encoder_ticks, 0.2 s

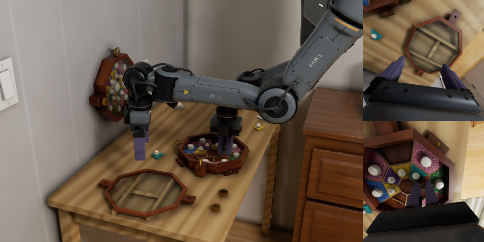R joints -11 7 -33 101 2 -89 -39, 304 -73 30, 0 0 -100, -94 33 0, 15. L joints 24 -6 -13 74 0 -99 15, 556 109 138, 0 0 -100, 0 100 0, 94. Torso joints 633. Base. Camera 423 1199 719, 2 -91 -42, -100 -2 0
1927,2129,1670,3202,2071,1039,1604,15,2325,1977,1895,2888,2046,923,2218,94,633,0,0,2048

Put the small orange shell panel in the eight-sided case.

1925,2130,1670,3202,2071,1041,1604,30,2325,1977,1895,2888,2046,922,2218,94,633,0,0,2048
